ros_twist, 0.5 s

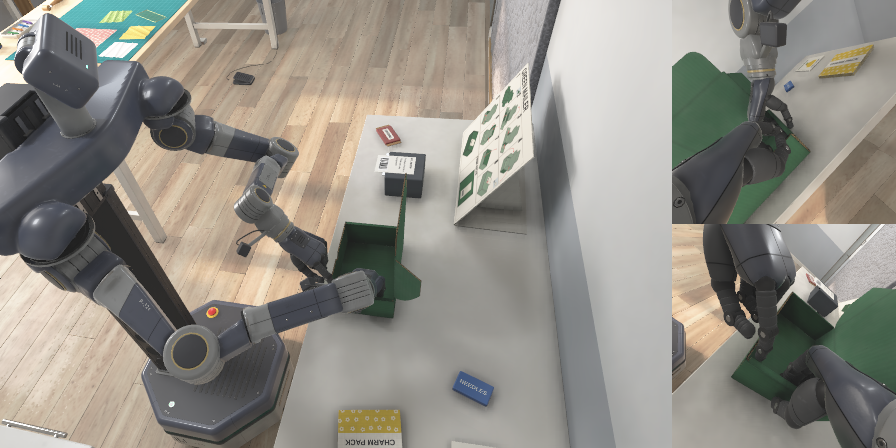R 581 -38 39, -1 -3 -100, 1 100 -3, 9, tips 16 29 123, 21 53 126, 4 53 125, -12 56 121, -27 53 109. L 469 -7 69, 18 -6 -98, -95 25 -19, 0, tips 32 -78 94, 26 -101 124, 5 -40 64, -10 -38 59, -22 -37 55. Base. Camera 726 -608 973, -20 64 -74, 97 21 -8

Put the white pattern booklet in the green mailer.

right_twist: {linear: {x: 0.000, y: 0.000, z: -0.001}, angular: {x: 0.00, y: 0.00, z: 0.00}}
right_gripper: {position: 0.038}
right_thumb: {thumb_x: -0.002, thumb_y: -0.015, thumb_z: 0.001}
right_index: {index_x: 0.000, index_y: 0.036, index_z: 0.000}
right_middle: {middle_x: 0.000, middle_y: 0.036, middle_z: 0.000}
right_ring: {ring_x: 0.000, ring_y: 0.029, ring_z: 0.000}
right_little: {little_x: 0.000, little_y: 0.039, little_z: 0.000}
left_twist: {linear: {x: -0.029, y: 0.096, z: 0.098}, angular: {x: 0.00, y: 0.00, z: 0.00}}
left_gripper: {position: 0.000}
left_thumb: {thumb_x: 0.000, thumb_y: 0.000, thumb_z: 0.000}
left_index: {index_x: 0.008, index_y: -0.056, index_z: -0.008}
left_middle: {middle_x: 0.000, middle_y: 0.000, middle_z: 0.000}
left_ring: {ring_x: 0.000, ring_y: 0.000, ring_z: 0.000}
left_little: {little_x: 0.000, little_y: 0.000, little_z: 0.000}
cmd_vel: {linear: {x: 0.000, y: 0.000}, angular: {z: 0.000}}
